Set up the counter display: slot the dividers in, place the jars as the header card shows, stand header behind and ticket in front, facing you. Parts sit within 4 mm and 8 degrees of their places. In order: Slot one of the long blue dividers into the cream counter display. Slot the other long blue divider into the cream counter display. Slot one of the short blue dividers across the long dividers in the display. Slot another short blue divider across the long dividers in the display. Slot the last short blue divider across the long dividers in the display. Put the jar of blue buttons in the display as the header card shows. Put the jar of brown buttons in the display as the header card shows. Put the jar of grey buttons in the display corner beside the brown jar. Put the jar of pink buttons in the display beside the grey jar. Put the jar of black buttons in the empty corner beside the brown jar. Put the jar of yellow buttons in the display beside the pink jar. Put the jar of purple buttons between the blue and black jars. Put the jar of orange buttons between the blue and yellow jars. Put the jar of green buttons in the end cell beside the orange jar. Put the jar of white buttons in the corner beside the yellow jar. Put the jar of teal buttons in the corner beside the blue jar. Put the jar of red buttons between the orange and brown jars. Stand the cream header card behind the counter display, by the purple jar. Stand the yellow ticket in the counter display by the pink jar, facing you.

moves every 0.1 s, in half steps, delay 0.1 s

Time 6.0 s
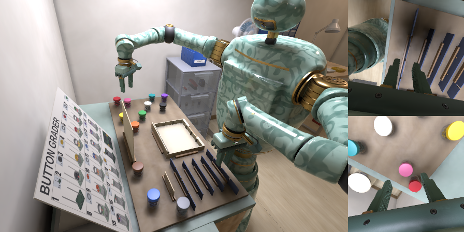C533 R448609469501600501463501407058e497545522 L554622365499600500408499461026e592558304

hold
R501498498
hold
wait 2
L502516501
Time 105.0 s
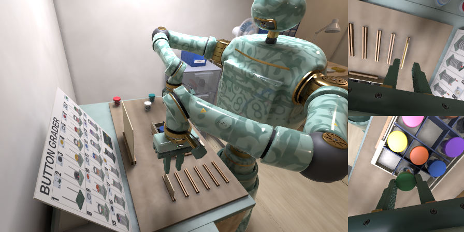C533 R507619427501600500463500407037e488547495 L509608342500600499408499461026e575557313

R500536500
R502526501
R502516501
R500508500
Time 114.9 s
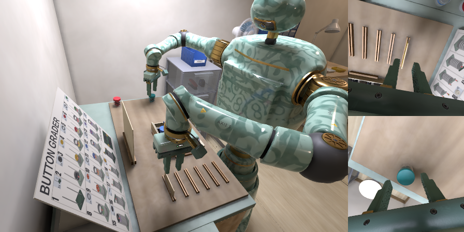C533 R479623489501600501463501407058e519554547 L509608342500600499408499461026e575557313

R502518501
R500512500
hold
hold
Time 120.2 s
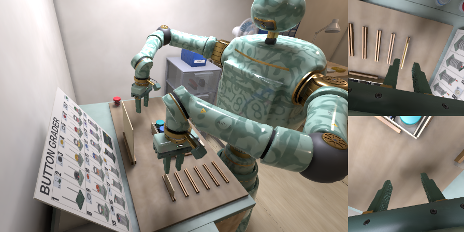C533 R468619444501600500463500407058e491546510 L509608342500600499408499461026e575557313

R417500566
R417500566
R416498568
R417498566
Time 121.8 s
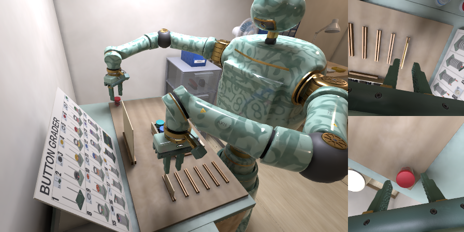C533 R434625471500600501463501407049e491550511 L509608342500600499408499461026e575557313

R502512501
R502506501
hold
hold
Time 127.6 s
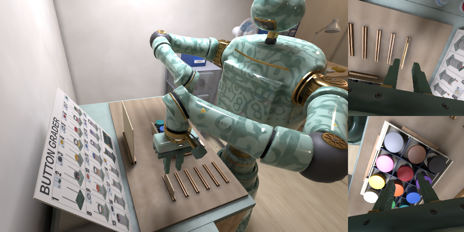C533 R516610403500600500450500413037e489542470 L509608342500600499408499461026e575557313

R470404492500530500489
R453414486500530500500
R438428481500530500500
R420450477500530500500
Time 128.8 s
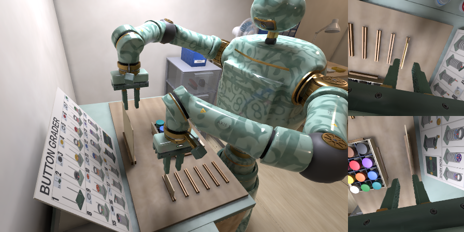C533 R467588389501600501408502461026e494533456 L509608342500600499408499461026e575557313

R490502497
hold
hold
R500516500499498502500
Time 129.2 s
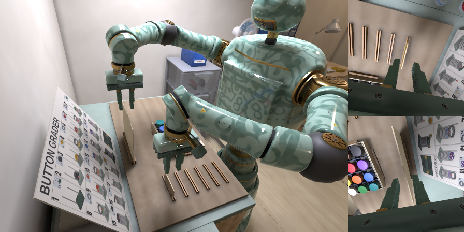C533 R466588389500600501408501462026e495533455 L509608342500600499408499461026e575557313

R500532500
R500542500
R502546501500500500496
R502538501
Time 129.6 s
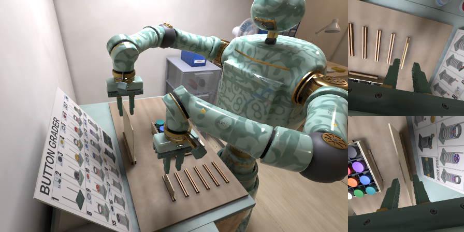C533 R466597389500600501408500461025e493538456 L509608342500600499408499461026e575557313

R502526501500500500491
R500516500
R500510500
R502504501
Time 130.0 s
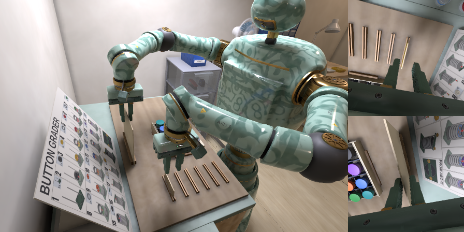C533 R466601389500600501408500461016e493541456 L509608342500600499408499461026e575557313

hold
hold
R499498502500500500484
hold
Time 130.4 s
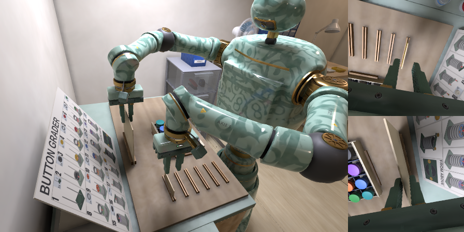C533 R466602389500600501408500461004e493541456 L509608342500600499408499461026e575557313

hold
hold
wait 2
R502478501497500501506
R508458502
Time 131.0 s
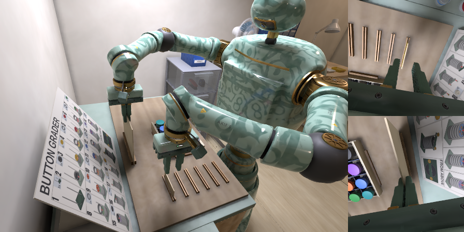C533 R466601389501600501408501461001e493540456 L509608342500600499408499461026e575557313

R528446511
R551448523
R570462534499500497500
R581480539497500496500
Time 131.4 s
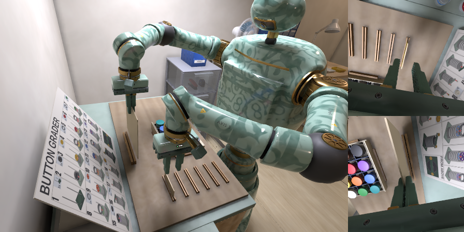C533 R473591392500600499408499461002e492533465 L509608342500600499408499461026e575557313

R587492540e488500556
R584498539499500497500
R569500532
R553500524
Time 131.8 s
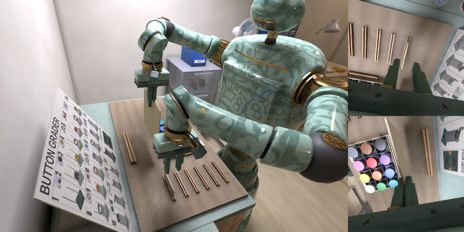C533 R491589400501600497408500461002e490533475 L509608342500600499408499461026e575557313

R529500514
hold
R502500501
hold
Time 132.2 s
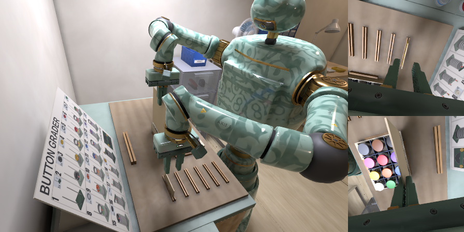C533 R496589403502600498408501461002e490533476 L509608342500600499408499461026e575557313

R502500501
R502506501
R504514500
R501514498
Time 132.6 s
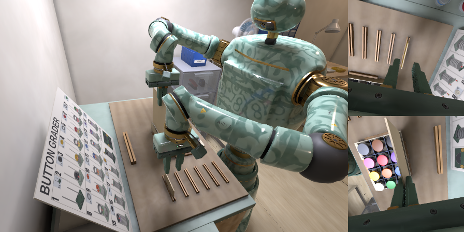C533 R496591403502600498408501461002e489534476 L509608342500600499408499461026e575557313

R496510498
R498514499
R500520500
R500516504
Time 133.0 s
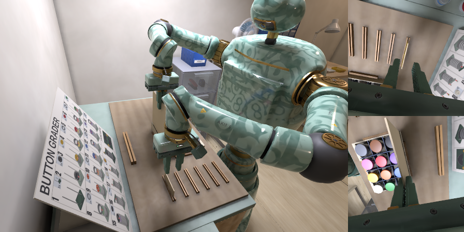C533 R496594402502600498408501461002e489536476 L509608342500600499408499461026e575557313

R499510506
R500508504
R502510501
R504516495502500501500
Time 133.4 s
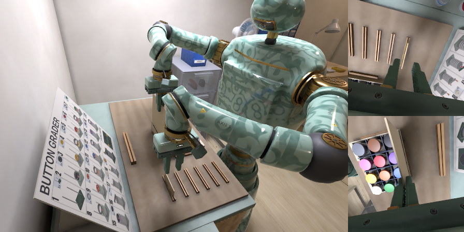C533 R495597403502600498408501461002e489537477 L509608342500600499408499461026e575557313

R505520494504500502500
R501516494504500500500
R498508495505500498500
R499504497
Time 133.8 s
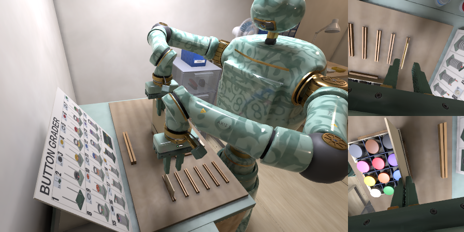C533 R496600402502600501408502461002e489538473 L509608342500600499408499461026e575557313

R500500500500500500500
hold
hold
R500500500500500500516
hold
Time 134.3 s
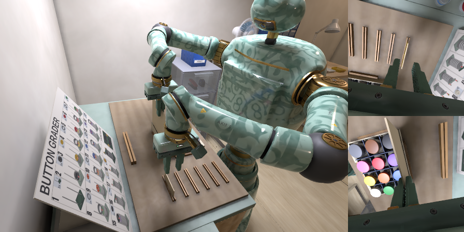C533 R495600401502600501408503461002e489538473 L509608342500600499408499461026e575557313

hold
hold
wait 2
R502472501 L497520505
R503448504 L496542513
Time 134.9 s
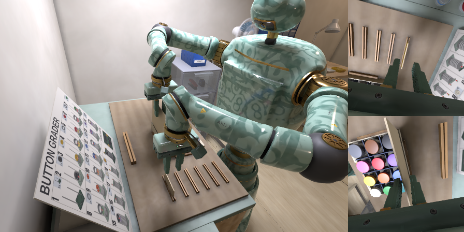C533 R495600401502600502408503461018e489537473 L508608342500600499408499461026e575558313

R502446510 L494552517
R502458523 L495548515
R502476555 L497530510
R503492586500500500518
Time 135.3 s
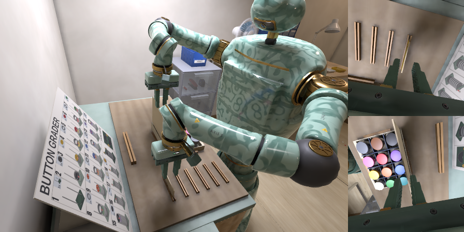C533 R496590405502600501408502461018e490532479 L507619345500600499408500461026e573564315

R503500604
R504500611500500500519
R504500611
R504500611502500501518
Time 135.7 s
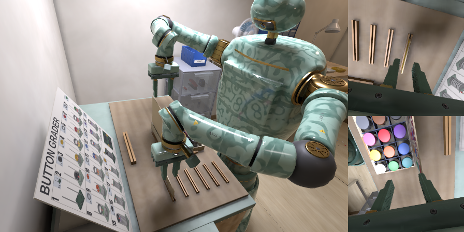C533 R496589427502600500408502461054e492533503 L507619345500600499408499461026e573564315

R506500612
R506500612500500500518
R504502611
R504506606
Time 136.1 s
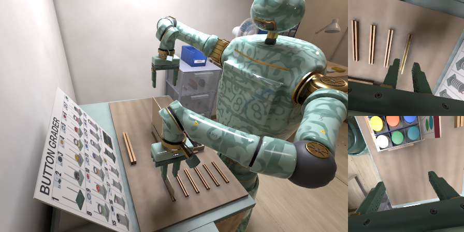C533 R497589451501600500408501461090e501538527 L507619345500600499408499461026e573564315

R503514586502500501500
R501522561
R502516532 L500500500
hold
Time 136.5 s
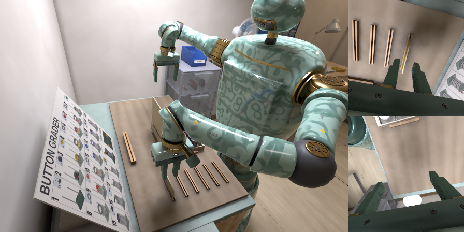C533 R497592468501600499408501461090e510544539 L507619345500600499408499461026e573564315

R500500500
hold
L502502501
L503514499
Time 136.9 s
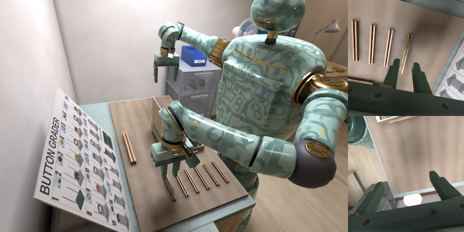C533 R497593468501600500408501461090e510544539 L507619345500600499408499461026e573564315

L504526497500500500496
L504528497
L503522499500500500494
L502514501
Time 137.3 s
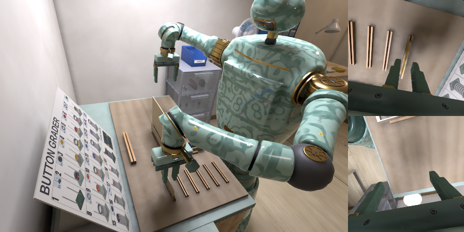C533 R497593468501600500408501461090e510544539 L508624345500600499408499461016e574567315

L502510501
hold
L500500500
L500498500500500500484
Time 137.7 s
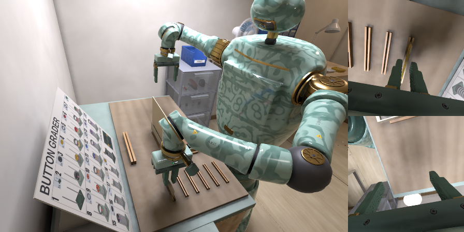C533 R497593468501600500408501461090e510544539 L508626345500600498408499461016e574568315

hold
hold
hold
L501474503
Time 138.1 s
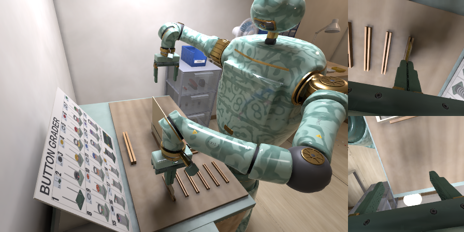C533 R497593468501600500408501461090e510544539 L508626345500600498408500461001e574568315

L502448505500500500506
L506428519498500499500
L514424536
L523448562496500498500
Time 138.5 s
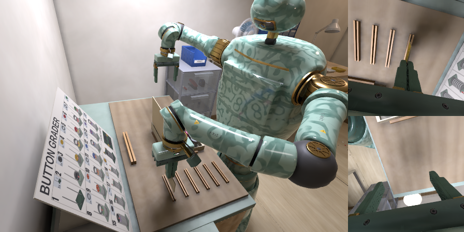C533 R497593468501600500408501461090e510544539 L508615348500600498408499461002e572559315

L530476584
L533492596496500498500
L534498599
L535500602498500499500
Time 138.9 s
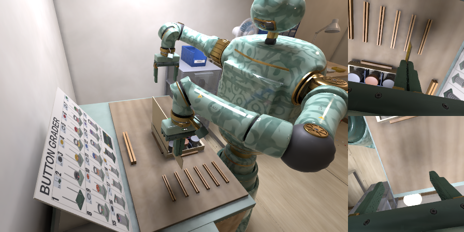C533 R497593468501600500408501461090e510544539 L515610366501600495408498461002e566554320

L535500602498500499500
L535498602497500496500
L536498600e455488560
L536500600498500499500e456490563
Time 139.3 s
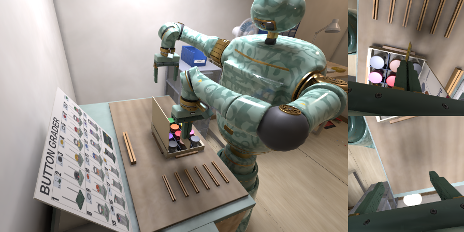C533 R497593468501600500408501461090e510543539 L522610388502600493408499461002e557550331

L535500602498500499500e456488572
L534500599498500499500
L532500594498500499500
L526514570
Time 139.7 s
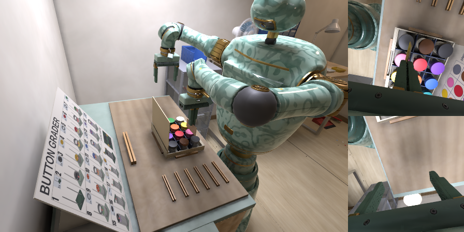C533 R497593468501600500408501461090e510543539 L529610410502600491408498461002e548547348

L514522540
L506518516501500498500
L502506505
hold
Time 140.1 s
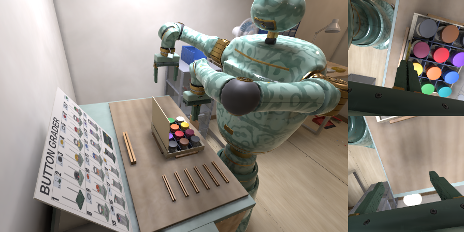C533 R497593468501600500408501461090e510543539 L532614418503599490408499460002e546549353

hold
L501518498
L501534498
L500528500
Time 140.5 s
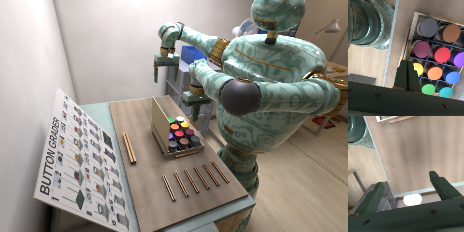C533 R497593468501600500408501461090e510543539 L532616418503599490408499461002e546552353

L500516500
L499510502
L499510502
L500508500502500501500
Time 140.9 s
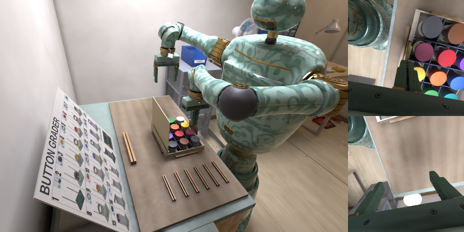C533 R497593468501600500408501461090e510543539 L532620418503599490408499461002e546554354

L499508497504500502500
L499512497509500504500
L502514496513500506500e512534470
L504516497511500505500
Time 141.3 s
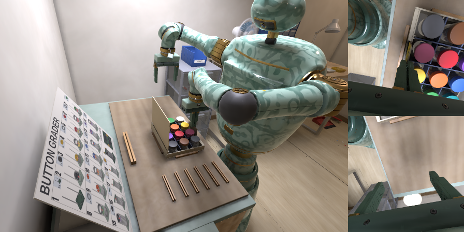C533 R497593468501600500408501461090e510543539 L531623418501600495408499461002e547559349

L503516499505500503500
L502510501
hold
hold
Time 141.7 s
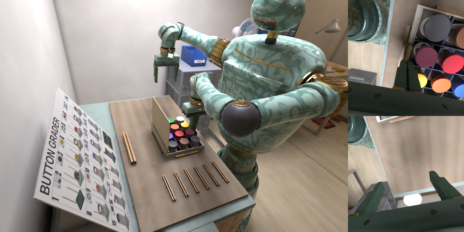C533 R497593468501600500408501461090e510543539 L532625417499600499408499461002e548561348

hold
L500500500500500500510
L500500500500500500507
hold
hold
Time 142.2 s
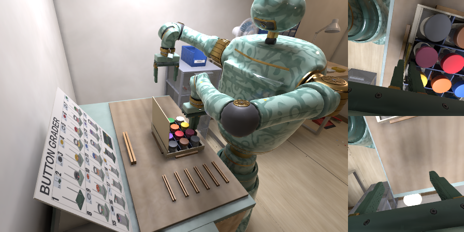C533 R497593468501600500408501461090e510543539 L532625417499600499408499461007e548562348

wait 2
L501472498
L502444496
L504418493
L506402483500500500520e509430482
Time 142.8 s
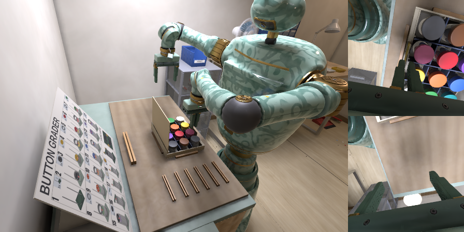C533 R497593468501600500408501461090e510543539 L532618417499600499408499461007e548553347

L510400467
L511408450500500500522
L515426429
L520448409499500497521
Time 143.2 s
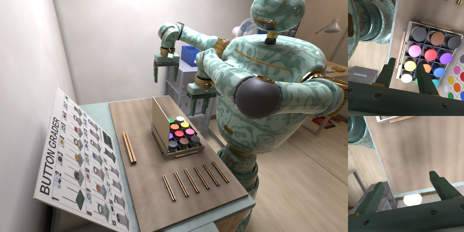C533 R497593468501600500408501461090e510544539 L534597408498600499408498460048e555539337

L522474400
L523490393500500500521e570514416
L523498393
L522502391
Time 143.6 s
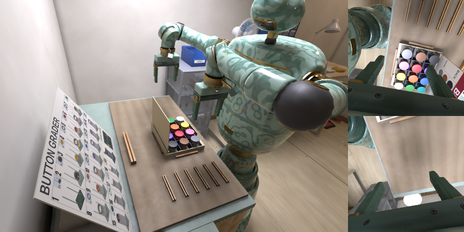C533 R497593468501600500408501461090e510544539 L538591387498600500408498460090e570540318

L524502392
L524500396
L519500411
L515502432
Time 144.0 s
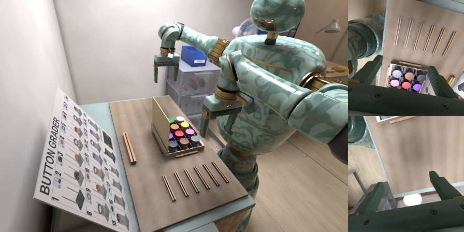C533 R497593468501600500408501461090e510544539 L543591364499600500408499460090e589543306

L509502462
hold
hold
L500500500
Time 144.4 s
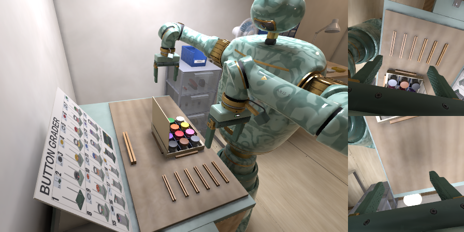C533 R497593468501600500408501461090e510544539 L544592357499600499408499460090e593544304

hold
hold
hold
hold
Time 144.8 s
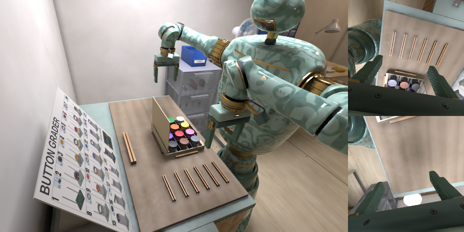C533 R497593468501600500408501461090e510544539 L544592357499600499408499460090e593544304

hold
hold
hold
hold
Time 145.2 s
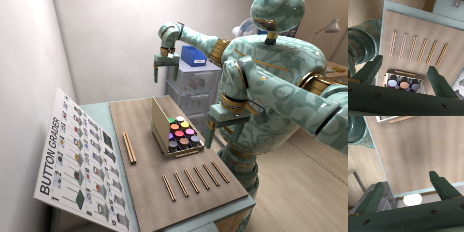C533 R497593468501600500408501461090e510544539 L544592357499600499408499460090e593544304

done
